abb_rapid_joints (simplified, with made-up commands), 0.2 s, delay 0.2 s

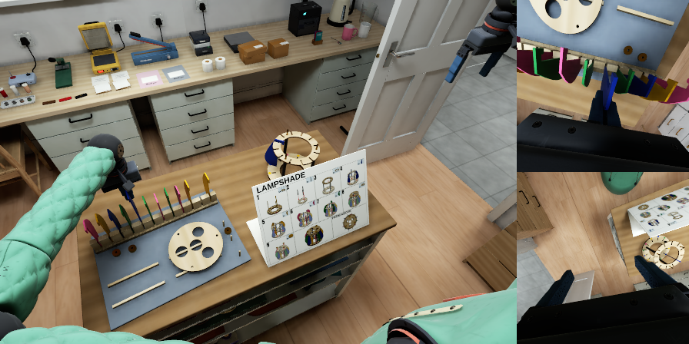R joints 144 63 -121 112 -63 98 -135, 631 -388 536, 0 0 -100, 0 100 0, 110. L joints 102 71 -112 92 94 -79 31, 766 606 179, 1 0 -100, -19 98 -1, 3. Torso joints 752. Base. Camera 107 410 970, 61 -22 -76, -31 -95 3
T_ROB_R: MoveAbsJ [143.6,63.3,-121.3,112.4,-63.1,98.1,-135.4], v10, fine, tool0;
T_ROB_R: g_MoveTo 110.0;
T_ROB_L: MoveAbsJ [102.1,70.5,-111.8,91.9,93.6,-78.7,31.2], v10, fine, tool0;
T_ROB_L: g_MoveTo 3.1;
Set_torso [752.2];
Set_base [0.0,0.0,0.0];

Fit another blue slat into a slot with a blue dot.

T_ROB_R: MoveAbsJ [143.7,63.2,-121.2,112.2,-63.0,98.2,-135.4], v10, fine, tool0;
T_ROB_L: MoveAbsJ [110.7,70.4,-110.6,91.9,96.6,-88.3,30.7], v300, fine, tool0;
T_ROB_L: g_MoveTo 0.7;
Set_torso [750.3];
